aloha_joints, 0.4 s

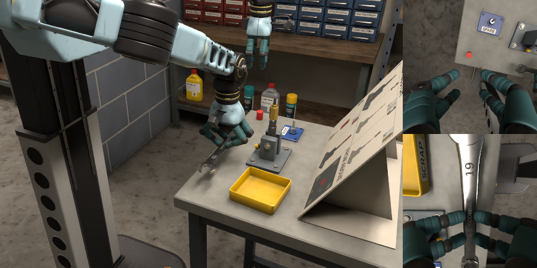R joints 82 -6 -117 79 86 -63 -90, 375 90 45, 0 0 -100, -100 2 0, 10, tips 19 -13 107, 19 13 107, -19 12 107, -19 -13 107. L joints 81 88 -90 126 -95 83 -41, 364 345 190, 0 -1 -100, 18 -98 0, 32, tips 19 24 131, 19 -24 131, -19 -24 131, -19 24 131. Torso joints 809. Base. Camera 682 -688 575, -38 77 -51, 90 43 -1
[1.421, 1.535, -1.577, 2.200, -1.665, 1.446, -0.718, 0.29, 0.019, 0.024, 0.131, 0.019, -0.024, 0.131, -0.019, -0.024, 0.131, -0.019, 0.024, 0.131, 1.429, -0.108, -2.043, 1.384, 1.499, -1.095, -1.577, 0.09, 0.019, -0.013, 0.107, 0.019, 0.013, 0.107, -0.019, 0.012, 0.107, -0.019, -0.013, 0.107, 0.809, 0.000, 0.000, 0.000]

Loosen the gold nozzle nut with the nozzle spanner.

[1.425, 1.536, -1.573, 2.201, -1.661, 1.452, -0.718, 0.29, 0.019, 0.024, 0.131, 0.019, -0.024, 0.131, -0.019, -0.024, 0.131, -0.019, 0.024, 0.131, 1.531, -0.041, -2.013, 1.547, 1.539, -1.136, -0.961, 0.00, 0.019, -0.004, 0.101, 0.019, -0.002, 0.095, -0.019, -0.001, 0.096, -0.019, 0.001, 0.096, 0.807, 0.000, 0.000, 0.000]
